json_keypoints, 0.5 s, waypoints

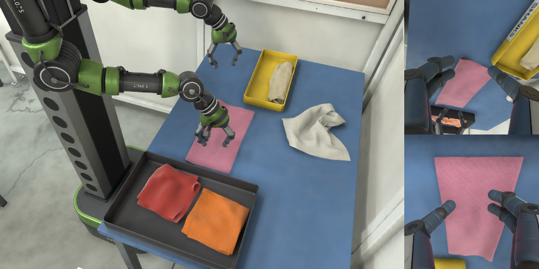R 469 -43 69, 4 0 -100, -99 -14 -4, 49, tips 0 -33 145, 12 33 147, -12 32 147. L 386 271 149, 11 -11 -99, 91 41 6, 49, tips 0 33 145, 12 -32 146, -12 -33 146. Base. Camera 687 -691 892, -25 61 -75, 93 38 0
{"right": {"points": [463.3, -42.2, 189.1, 502.5, -38.0, 70.7, 434.7, -47.5, 67.8], "thumb": [0.0, -33.3, 145.3], "index": [11.5, 32.7, 146.6], "middle": [-11.5, 31.9, 146.9]}, "left": {"points": [373.2, 283.9, 267.9, 417.9, 285.2, 151.4, 355.1, 257.2, 147.3], "thumb": [0.0, 33.4, 145.4], "index": [11.5, -32.4, 146.2], "middle": [-11.5, -32.6, 146.4]}, "base": [0.0, 0.0, 0.000]}

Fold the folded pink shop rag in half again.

{"right": {"points": [461.0, -39.5, 187.5, 499.6, -35.1, 68.9, 431.8, -44.9, 66.3], "thumb": [0.0, -32.9, 145.2], "index": [11.5, 32.4, 146.6], "middle": [-11.5, 32.6, 146.9]}, "left": {"points": [369.5, 288.0, 270.4, 413.7, 289.7, 153.6, 350.6, 260.7, 150.0], "thumb": [0.0, 33.8, 145.3], "index": [11.5, -32.5, 146.2], "middle": [-11.5, -32.3, 146.3]}, "base": [-0.3, -0.3, 0.000]}
